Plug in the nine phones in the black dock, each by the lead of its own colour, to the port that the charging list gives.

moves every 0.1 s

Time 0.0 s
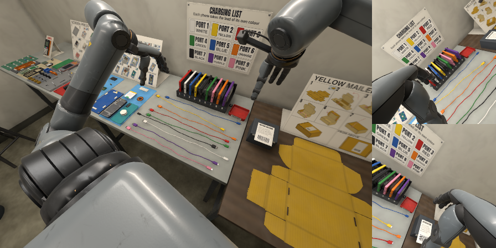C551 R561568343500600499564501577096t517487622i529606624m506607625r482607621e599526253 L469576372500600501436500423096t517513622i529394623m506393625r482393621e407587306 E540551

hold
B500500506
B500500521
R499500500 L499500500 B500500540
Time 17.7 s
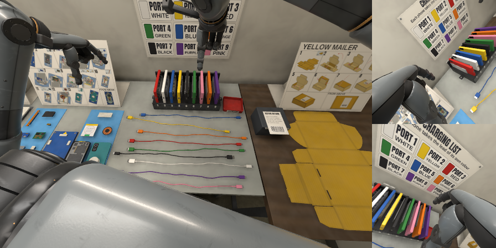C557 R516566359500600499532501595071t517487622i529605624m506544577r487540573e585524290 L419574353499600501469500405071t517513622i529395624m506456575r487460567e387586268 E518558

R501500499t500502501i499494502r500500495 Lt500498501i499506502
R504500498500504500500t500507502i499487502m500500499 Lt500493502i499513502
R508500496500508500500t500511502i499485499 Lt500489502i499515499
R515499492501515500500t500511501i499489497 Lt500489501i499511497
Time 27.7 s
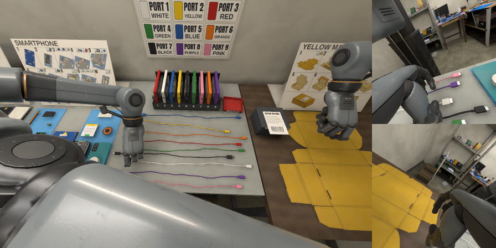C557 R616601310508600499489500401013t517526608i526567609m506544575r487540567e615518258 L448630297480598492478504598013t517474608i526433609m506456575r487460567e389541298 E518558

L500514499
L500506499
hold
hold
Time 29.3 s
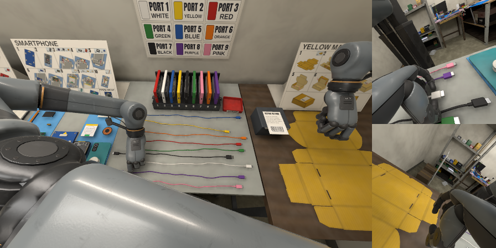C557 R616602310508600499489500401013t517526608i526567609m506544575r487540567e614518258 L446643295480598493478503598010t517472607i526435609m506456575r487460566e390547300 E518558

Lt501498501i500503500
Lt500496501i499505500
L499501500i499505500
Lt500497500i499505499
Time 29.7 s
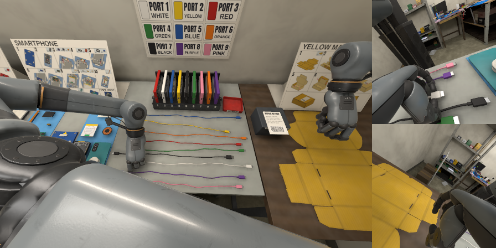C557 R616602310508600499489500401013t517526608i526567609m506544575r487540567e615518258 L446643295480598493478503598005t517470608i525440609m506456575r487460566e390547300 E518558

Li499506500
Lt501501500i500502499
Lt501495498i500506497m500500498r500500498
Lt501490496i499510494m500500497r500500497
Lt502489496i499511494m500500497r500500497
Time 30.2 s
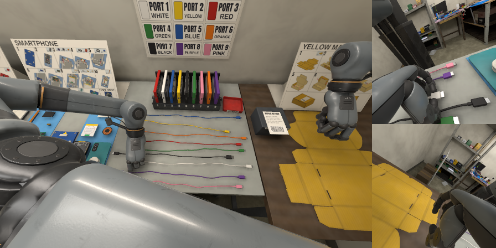C557 R616601310508600499489500401013t517526608i526567609m506544575r487540567e615518258 L446643295480598493478503598004t517470607i525442609m506456573r487460565e390547300 E518558

Lm500500497r500500497
Lt502489496m500500497r500500497
Lm500500497r500500497
Lm500500497r500500497
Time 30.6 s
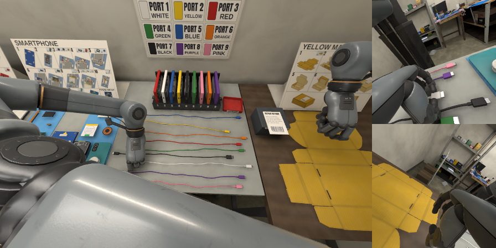C557 R616601310508600499489500401013t517526608i526567609m506544575r487540567e615518258 L446643295480598493478503598004t517469607i525443609m506456570r487460561e390547300 E518558

Lt502486495i499513493m500500497
L500498500t503481491i499517489m500500497r500499498
L500494502499501500500i499518488m500500497r500499498
L501489507500503500500t503482491i499517489m500500497
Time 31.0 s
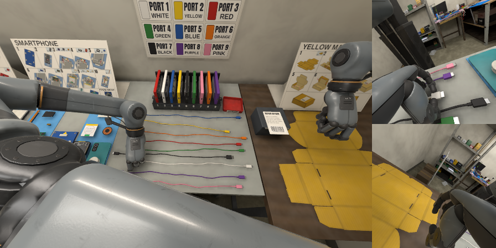C557 R616601310508600499489500401013t517526608i526567609m506544575r487540567e615518258 L447642296480598492479503598003t517469608i525443609m506456566r487459558e390546300 E518558

L503486512500507500500t502486494i499513492r500499498
L505486517500514500500t502490496i499510495m500499498e510500513
L505488520500520500500r500499499e514502518
L506490522500523500500t502489496i499511494r500499500
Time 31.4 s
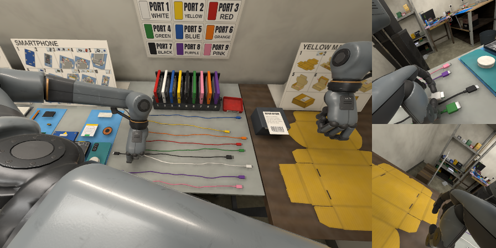C557 R616601310509600499489500401013t517526608i526567609m506544575r487540567e615518258 L448636303479598497498503600004t516469608i525443610m506455563r487458556e394546304 E518558

L506492523500524501500t502490496i499510494
L506493523500524501500t502488495i499511493
L506494524500524500500t503486494i499513492
L507495524500524500500t503484493i499515491
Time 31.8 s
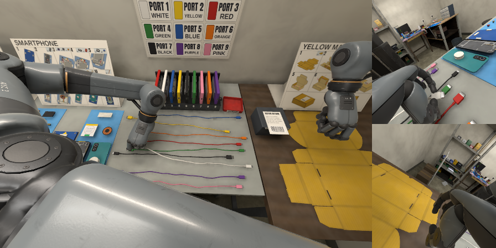C557 R616601310509600499489500401013t517526608i526567609m506544575r487540567e615518258 L450633312479598503529503596004t516469608i525443610m506455563r486457556e400548312 E518558

L507496523500524500500t503486494i499513492
L507496523500524500500t503484492i499515490
L507496523501524500500t504483492i499516489
L507498523501524500500t504481490i499518487
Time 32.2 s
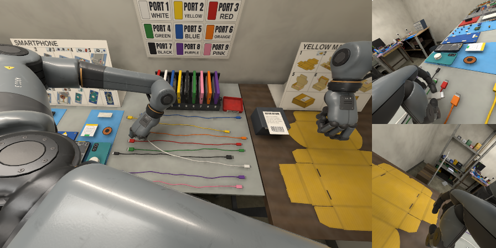C557 R616601310508600499489500401013t517526608i526567609m506544575r487540567e615518258 L454631324482598511565503576004t516469608i525443610m506455563r486457556e407549318 E518558

L507499523500524500500t504480490i499519487
L509500523500524500500
L510503522501524500500
L511508520501523500500
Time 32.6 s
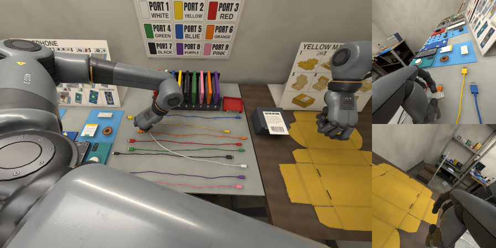C557 R616601310508600499489500401013t517526608i526567609m506544575r487540567e615518258 L458632334488598517588503548003t517469608i525443610m506455563r486457556e412549322 E518558

L511512518501521500500
L510513518501515500500
L508513518500509500500
L504511516500504500500
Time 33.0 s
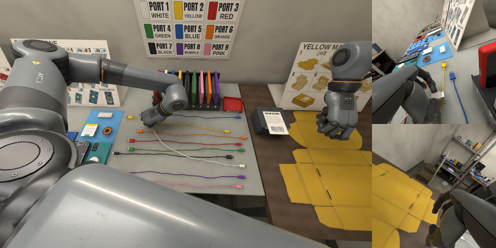C557 R616601310508600499489500401013t517526608i526567609m506544575r487540567e615518258 L462637342491598520597503526003t517469608i525443610m506455563r486457556e418551325 E518558

L502507513t503482491i498517488
L501504510t503486493i499513491r500500499
L501501506t502490496i499510494
L500500503
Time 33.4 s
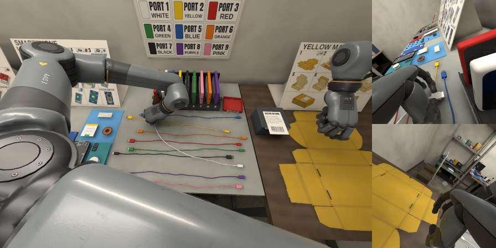C557 R616601310508600499489500401013t517526608i526567609m506544575r487540567e615518258 L463639347492598520597503525004t516469608i525443610m506455563r486457556e420552325 E518558

hold
Lr500500501
L500500499
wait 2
L501500504500500499500
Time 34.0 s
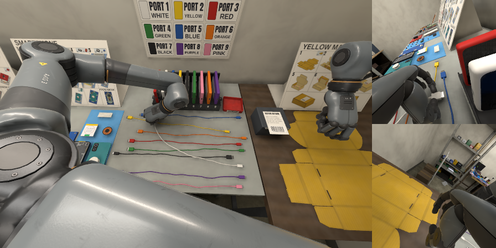C557 R616601310508600499489500401013t517526608i526567609m506544575r487540567e615518258 L463639347492598520597503525004t516469608i525443610m506455563r486457556e420552325 E518558

L501499509499500498500
L501499511
L501499511499501499500
L502500510499501498500
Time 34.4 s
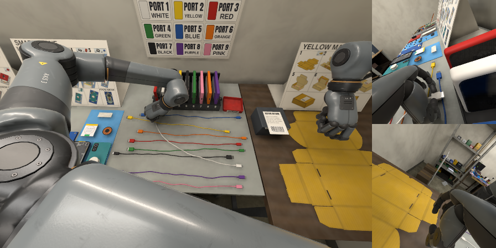C557 R616601310508600499489500401013t517526608i526567609m506544575r487540567e615518258 L464639351494598518597501524004t516469608i525443610m506455563r486457556e420552325 E518558

L502499509
L502499508499500498500
L501499507
L500500506
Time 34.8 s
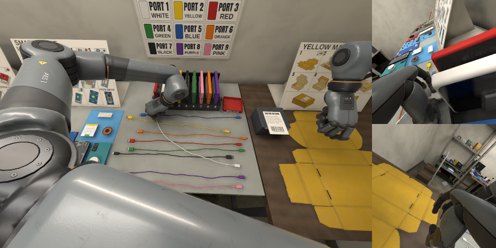C557 R616601310508600499489500401013t517526608i526567609m506544575r487540567e615518258 L464639355496598517597499524004t516469608i525443610m506455563r486457556e420552326 E518558

L501500504
L501500504
L500499504
L500499503
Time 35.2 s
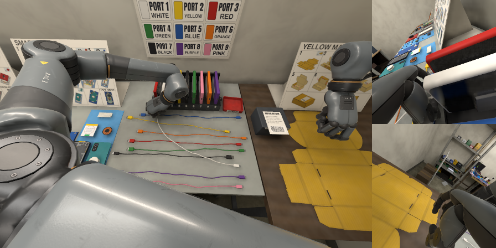C557 R616601310508600499489500401013t517526608i526567609m506544575r487540567e615518258 L465639356496598517597499524004t516469608i525443610m506455563r486457556e421552326 E518558

L500500503
L500500503
L500500503
Lt502489495i499511493
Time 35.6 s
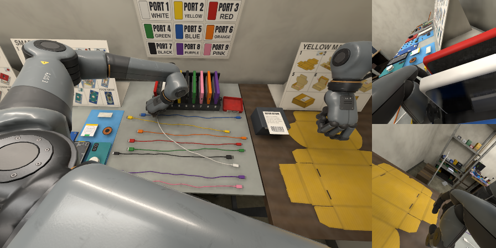C557 R616601310508600499489500401013t517526608i526567609m506544575r487540567e615518258 L465639358496598517597499524003t516469608i525443610m506455563r486457556e421552326 E518558

Lt503487494i499512492
Lt504486493i499514491
Lt504484492i499516490
L500500502t505481490i499518487
L500500504t505480490i499519487
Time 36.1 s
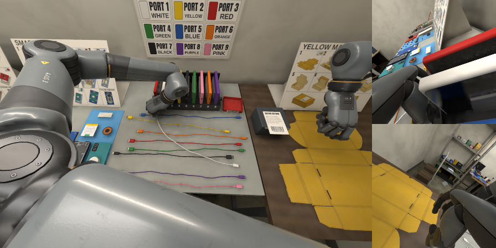C557 R616601310508600499489500401013t517526608i526567609m506544575r487540567e615518258 L465639358496598517597499524003t516469608i525443610m506455563r486457556e421552326 E518558

L500500506
L500500507
L500500508
L500500509
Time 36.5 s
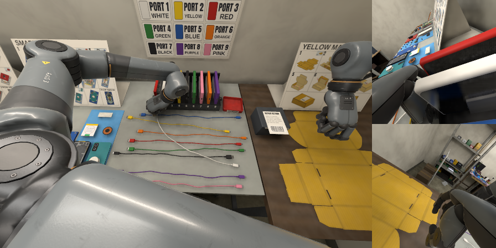C557 R616601310508600499489500401013t517526608i526567609m506544575r487540567e615518259 L465639359496599517597499524003t513468608i525443610m506455563r486457556e422552327 E518558

L500500509
L500500509
L500500508
L500500508
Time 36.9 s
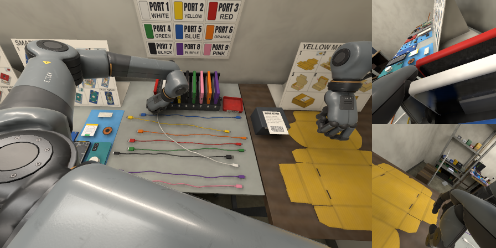C557 R616601310508600499489500401013t517526608i526567609m506544575r487540567e615518259 L465639361496599517597499524002t512468608i525443610m506455563r486457556e422552327 E518558

L500501508
hold
Lt510481489i499519486
hold
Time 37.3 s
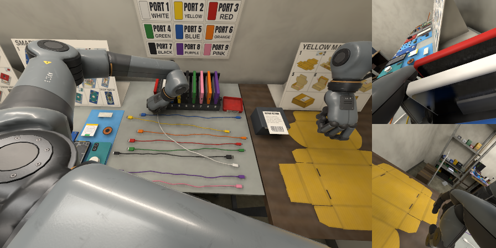C557 R616601310508600499489500401013t517526608i526567609m506544575r487540567e615518259 L465639362496598517597499524002t512468608i525443610m506455563r486457556e423552327 E518558

hold
L500500507
L500500508
hold
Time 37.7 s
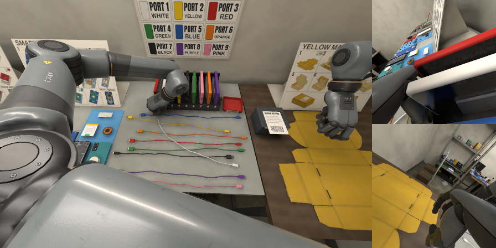C557 R616601310508600500489500401013t517526608i526567609m506544575r487540567e615518259 L465639362496599517597499524002t513468608i525443610m506455563r486457556e423552327 E518558

hold
L500501509
L500501510
Lt507482490i499519487
hold
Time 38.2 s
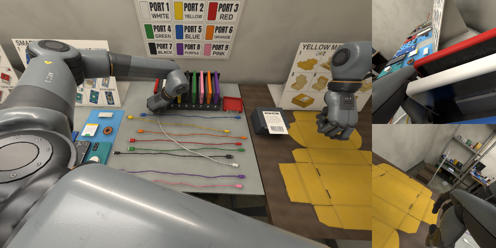C557 R616601310508600500489501401013t517526608i526567609m506544575r487540567e615518259 L465639362496598517597499524002t513467608i525443610m506455563r486457556e423552328 E518558

hold
L500500505500500500500t503490496i499510494
L500500501t501500500i500501500
L500500500t500501500i500499500e499496500
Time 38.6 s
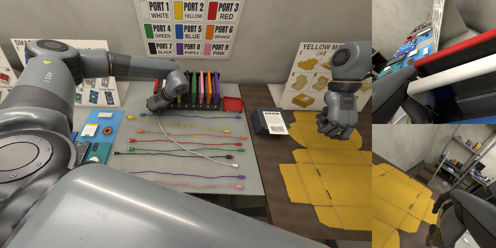C557 R616601310508600499489500401013t517526608i526567609m506544575r487540567e615518258 L465639361497598518597499524002t513468608i525443610m506455563r486457556e422552327 E518558

Lt500502500i500498500e502497501
Lt500503500i500497500
Lt500504500i500497500
Lt502507501i501493499m500501504r500501504
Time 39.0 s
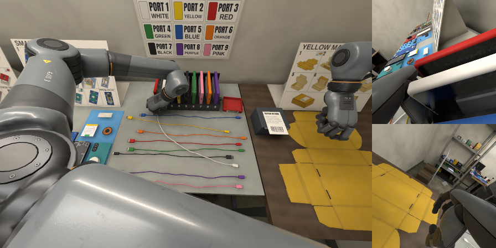C557 R616602310508600499489500401013t517526608i526567609m506544575r487540567e615518258 L465639361497598517597499524007t512470607i525439610m506455563r486457557e423551327 E518558

Lt504506501i501493499m500502507r500501505
Lt506505500i501496499m500501508r500501505
L500500501500500500500t506503500i500500499m500500506r500501505
Lt506503500i500502500m500499505r500501505
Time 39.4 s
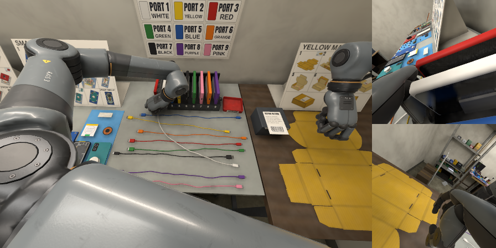C557 R616601310508600499489500401013t517526608i526567609m506544575r487540567e615518259 L465639361497598518597499523012t515474607i526435609m506457572r487459564e423551327 E518558

Lt506502500r500501504
Lm500500502
L500500502
L500501496501503501500t505502500
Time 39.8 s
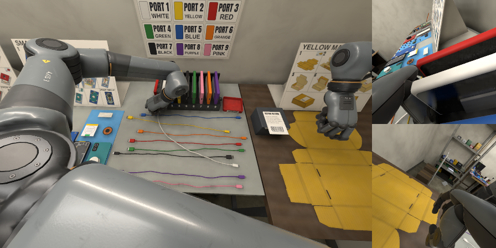C557 R616601310508600499489500401013t517526608i526567609m506544575r487540567e615518259 L465639360497598518598499522011t518474606i526436609m506456575r487460566e422551327 E518558

L500502488502507502500t505502501
L500503483502508503500
L500502483502508503500t498498500
L500500489501505502500t496496500
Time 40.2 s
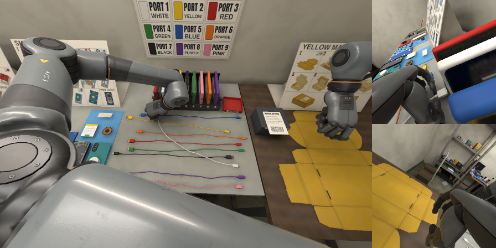C557 R616602310508600499489500401013t517526608i526567609m506544575r487540567e615518258 L465640354496598522600502510011t520474607i526436609m506456575r487460566e421551326 E518558

L500500496
hold
hold
L500501500500501500500
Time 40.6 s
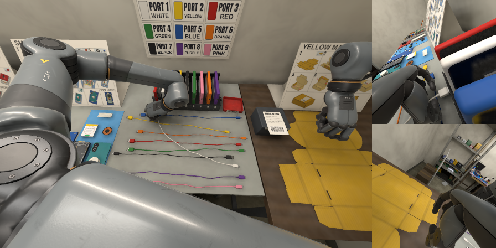C557 R616602310508600499489500401013t517526608i526567609m506544575r487540567e615518258 L465640353495598522600503509009t518471607i526436609m506456575r487460566e421551326 E518558

L501501500500502500500i500503500
Lt499497500i499505500
hold
Lt500497500i500505500
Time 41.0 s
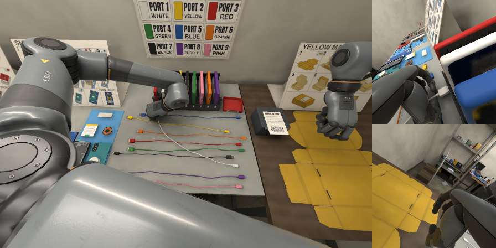C557 R616602310508600499489500401013t517526608i526567609m506544575r487540567e615518258 L465640354496598522600503508004t517469607i525440609m506456575r487460566e421551326 E518558

Lt500498500i499505500
Lt500498500i499505500
Lt500497500i499505500
Lt500496500i499505500
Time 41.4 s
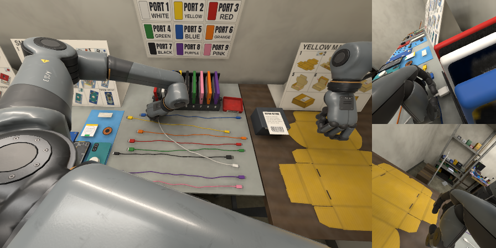C557 R616602310508600499489500401013t517526608i526567609m506544575r487540567e615518258 L465640354496598522600503508000t517466607i524447609m506456575r487460566e421551326 E518558

Lt500496500
Lt500496500i500505498
L500500500t500496500i500505498
L500500502t500495500
